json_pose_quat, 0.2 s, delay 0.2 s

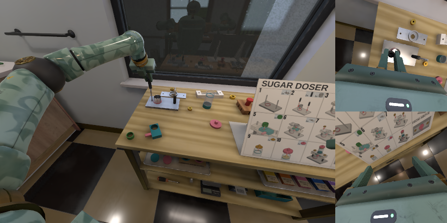R 470 -327 216, 49 -3 -87, -9 -100 -1, 110. L 703 338 164, 44 4 -90, 20 -98 6, 17. Base. Camera 208 30 439, 69 28 -67, 37 -93 0
{"right": {"position": [0.470, -0.327, 0.216], "rotation": [0.005, 0.966, -0.044, 0.254], "gripper": 0.110}, "left": {"position": [0.703, 0.338, 0.164], "rotation": [0.004, 0.968, 0.106, 0.227], "gripper": 0.017}, "base": [0.000, 0.000, 0.000]}

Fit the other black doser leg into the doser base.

{"right": {"position": [0.470, -0.326, 0.216]}, "left": {"position": [0.702, 0.340, 0.156], "rotation": [0.003, 0.968, 0.109, 0.225], "gripper": 0.000}, "base": [0.000, 0.000, 0.001]}
